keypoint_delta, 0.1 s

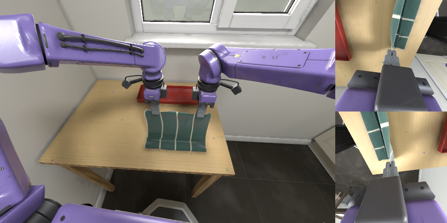R 130 379 323, -1 100 -8, 9 8 99, 2. L -49 378 338, 0 100 -8, -8 -8 -99, 2. Base. Camera 535, 0 75 66, 100 0 0

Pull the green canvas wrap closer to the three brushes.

R495484445500498492500499483 L496484445499498492498499483 B500500500
